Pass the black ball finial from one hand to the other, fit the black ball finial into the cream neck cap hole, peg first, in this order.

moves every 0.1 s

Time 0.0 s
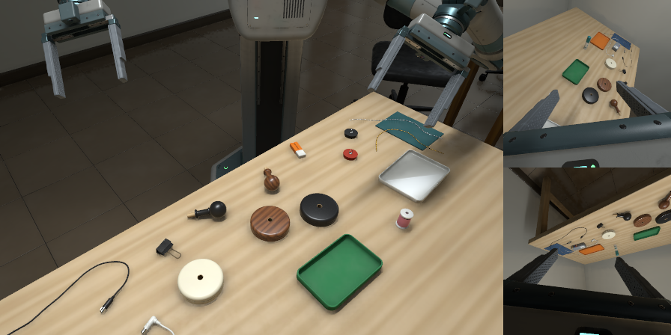C542 R416594416522565427597479511128e353551535 L574598402449562440414456528128e665603486

R501499501 L501499501
R503500500500501499500
R506502498501503498500
R512506496503507497500 L500499501
R518510493505510495497
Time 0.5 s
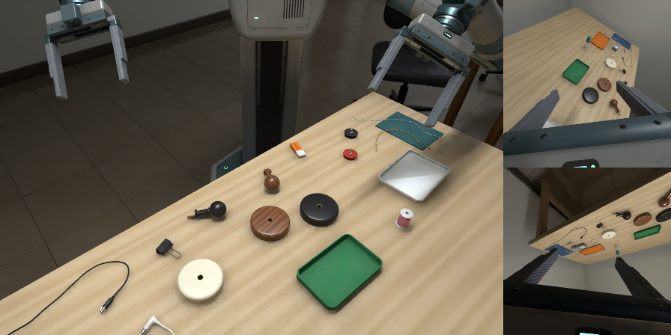C542 R418595415521565427597477507128e353553533 L574598403449562440414456527128e665603486

R525514490506514493500
R530517487507517491492
R534519486508519490500
R536520485509521489493
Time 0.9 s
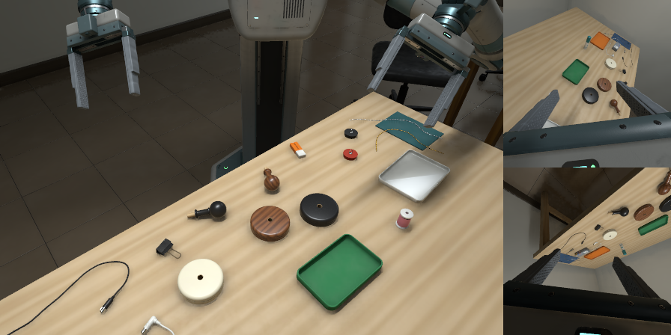C542 R425600412516569429595470492117e354566515 L574598402449562440414456527128e665603486

R537521485509521489500
R537522485509521489492
R536523486509521489500
R536524486509521489492
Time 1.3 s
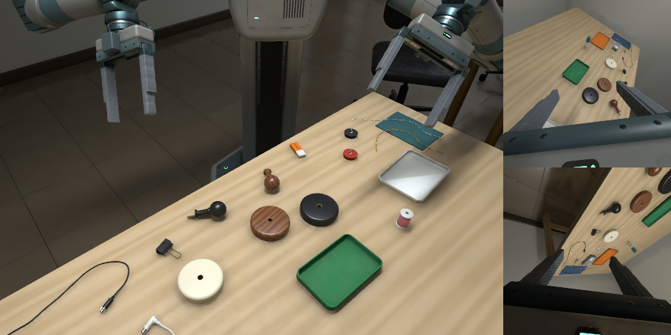C542 R438608406508575434584459464102e362581492 L574598402449562440414456527128e665603486

R536524486509521489500
R535525486509521489493
R535526486509521489500
R534527486509521489492
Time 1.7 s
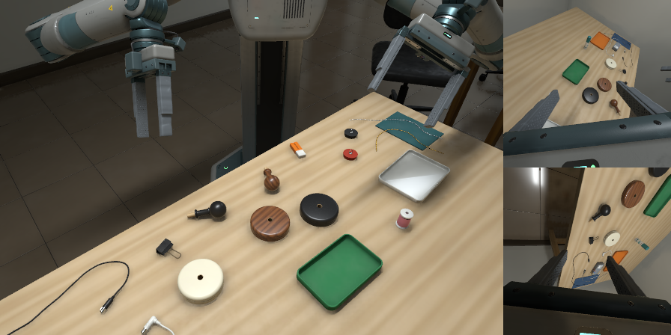C542 R449616401503581441567455441087e375592474 L574598402449562440414456527128e665603486

R533529487509520489500
R532530487509520489492
R531531488509520489500
R530532488509521489492
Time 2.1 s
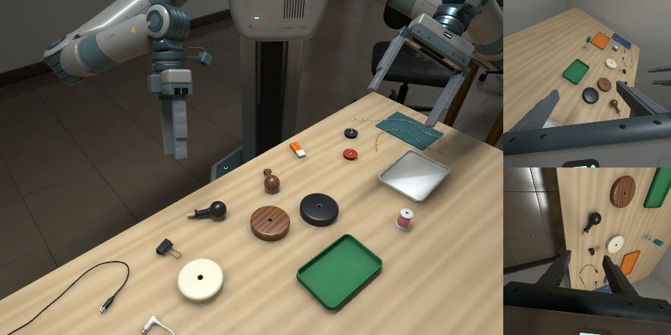C542 R460626397501586450546455424071e388601463 L574598402449562440414456527128e665603486

R528534488509521489500
R525536488509521489495
R520536490509519489500
R515534492508517490500
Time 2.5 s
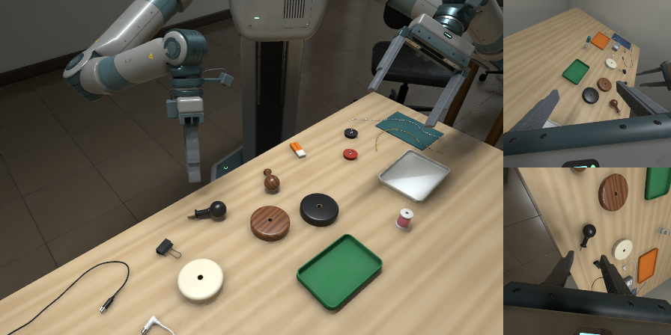C542 R468638393502591459521460411058e399609457 L574598402449562440414456527128e665603486

R509529495506514492500
R506523497504511494500
R502514498502507496500
R501507499501504498500
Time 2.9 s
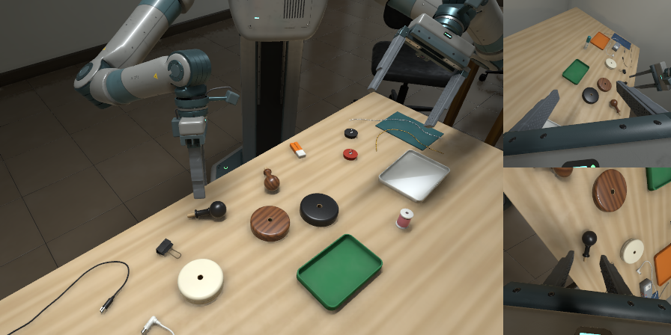C542 R471646391503593465506464407058e402614458 L574598402449562440414456527128e665603486

R500502500
hold
hold
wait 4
R499498502
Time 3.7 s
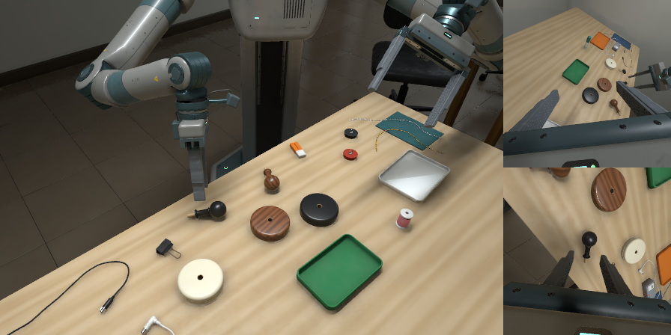C542 R471647391503594465504465407058e403615458 L574598402449562440414456527128e665603486

hold
hold
hold
R500500500500500500473
R500503499
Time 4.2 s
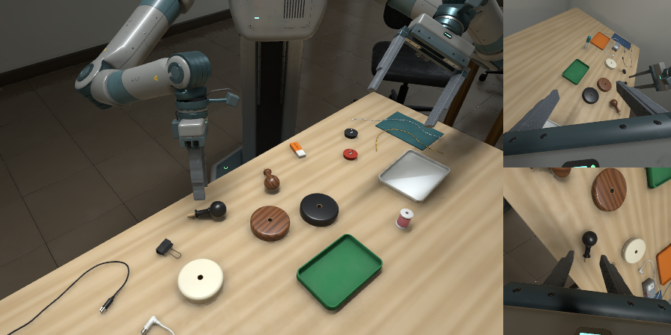C542 R471647391503594465504465407058e402615458 L574598402449562440414456527128e665603486

R501508497500500500480
R501514495
R501520492
R501523491
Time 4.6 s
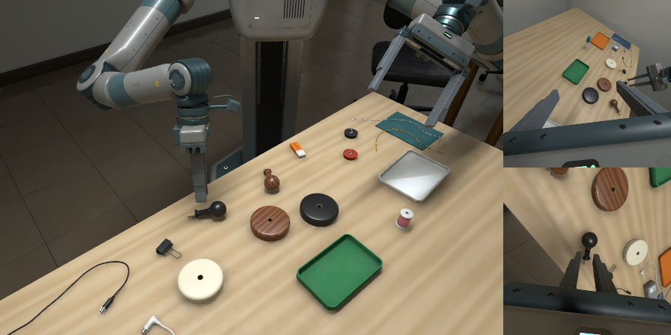C542 R471650390503594465504465406026e403616458 L574598402449562440414456527128e665603486

R500524491
R500521492
R500516494
R500510497
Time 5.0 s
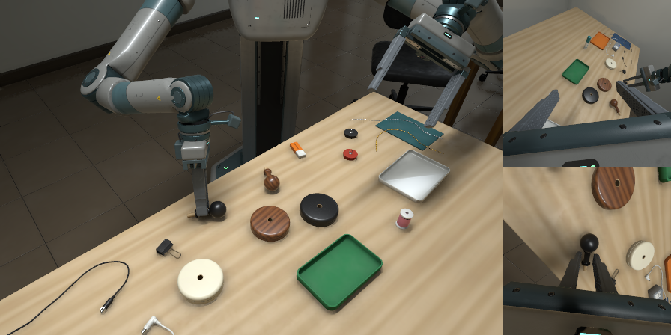C542 R472657386503594465504465406026e404619459 L574598402449562440414456527128e665603486

hold
hold
R500500501500500500474
hold
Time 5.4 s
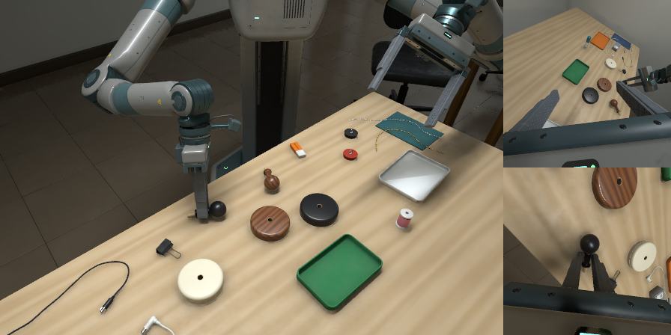C542 R472659386503594465504465406013e405619460 L574598402449562440414456527128e665603486

hold
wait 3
R500493501 L495500500501499501500
R501485500500500498500 L488501499502498502500
R504475499499502494500 L479502497504497503500
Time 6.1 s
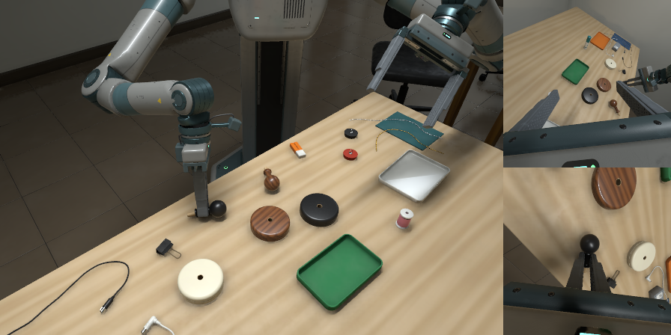C542 R472658386504594465504465406012e405619459 L573599402449562440415455526128e664603485

R507469499499505489500 L471503495506495504500
R513463498498507484500 L462505493508494505500
R521460496498509481500 L453506492509492506500
R530460494498509479500 L444509489511491507500
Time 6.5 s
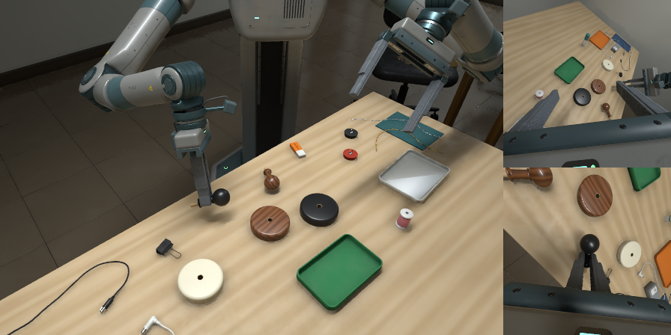C542 R475649385513592464495464407012e404617459 L564600400449564442416450519128e655607475

R537463492498510477500 L438511487513489508490
R543469491498510477500 L433514485514489509500
R545475490498510477500 L431517484514488510487
R544481490498509479500 L431520482514488510500
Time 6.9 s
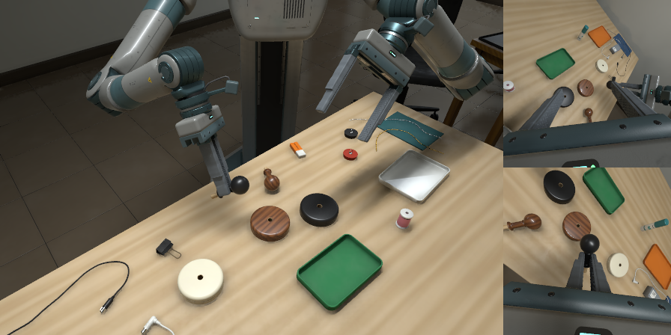C542 R488637382533585459473467410012e409620457 L542605395449567446420439499106e636612460

R539486491498508482500 L433524481514488510490
R532490493498506485500 L436527479514488510500
R523493496498505489500 L441531477514488510489
R514496498 L449534477512490508500
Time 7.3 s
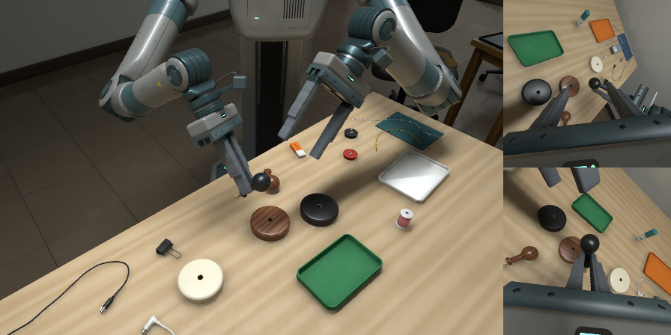C542 R499634380543578455462471412012e415625457 L523612388449570450428433481085e615618452

L458534477509492506489
L468532480
L476527482502498502490
L483521486500499501500
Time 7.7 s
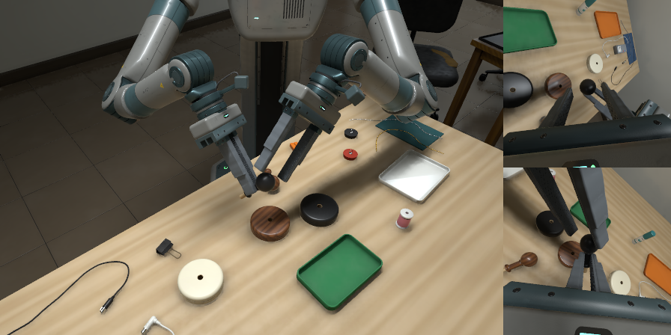C542 R501633379545576454459472413012e416626458 L508624380448572454434432468064e602622451

L489516489
L494510494
hold
hold
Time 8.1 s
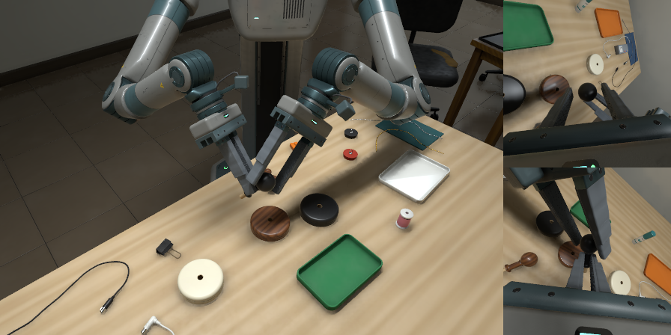C542 R501633379545576454459472413012e416626458 L505629377448571453435431468064e600623451

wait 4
R501499501 L501498502
hold
L501498502
hold
R501499501
hold
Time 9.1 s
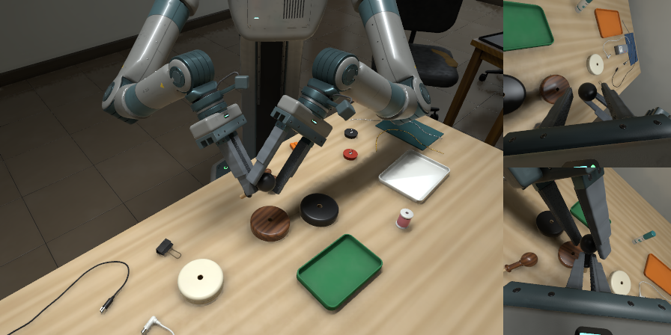C542 R501633379545576454459472413012e416626457 L505628377448571453435431468064e600624451

hold
L501498500500500500486
L500498500500500500460
L500498500500500500460
L500499501500500500490
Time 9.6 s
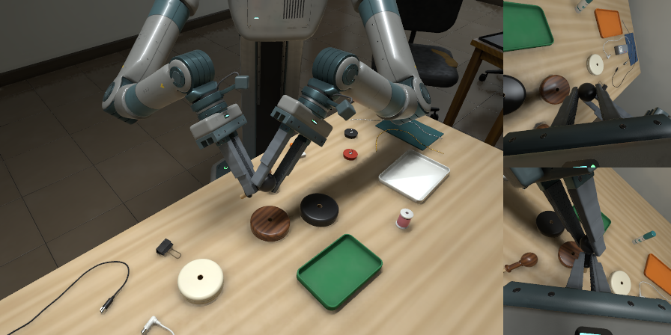C542 R501633379545576454459472413012e416626457 L505628377448571453435431468038e600623451

L500499501500500500490
L500499501500500500490
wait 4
R501499501500500500519
hold
hold
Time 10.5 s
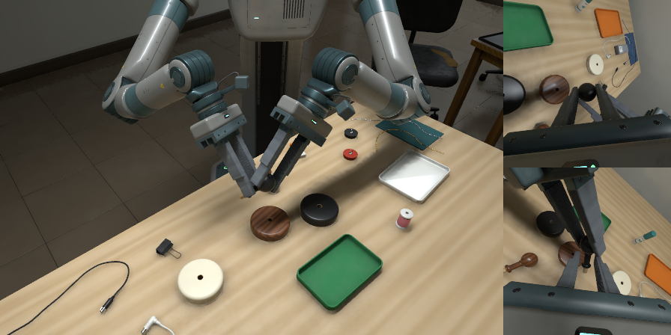C542 R501633379545576454459472413031e416626457 L505628377448572453435432468037e600623451

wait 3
R498494504
R494488508500500500507
R489480516 L499499499499501499500
R485474523500500500508 L496498496498503497500
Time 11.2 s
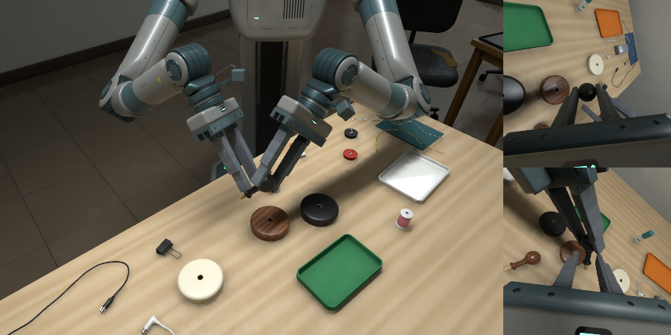C542 R499630382545576454459472413047e414625458 L505628377448572453434432468037e600623451

R480469533 L491498491496505494500
R476467542500500500508 L487498487495507491500
R475467549 L483498482494509488500
R475469553500499500508 L480497478493511486500
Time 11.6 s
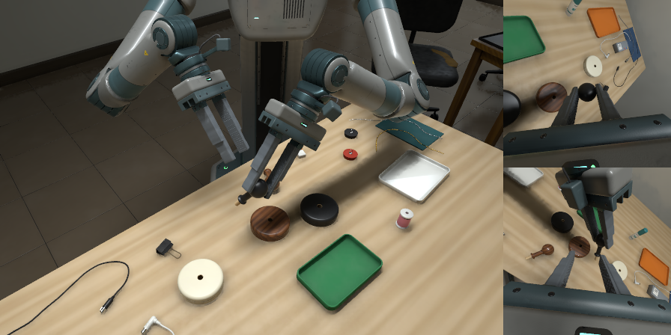C542 R491619395545576453458472414063e406622460 L500628372452574454425438477037e596618447

R478474551e475491514 L477497474492512484500
R481480546501499500507 L475497472491513482500
R487486537 L475498471491514482500
R491491527 L475498471490514481500
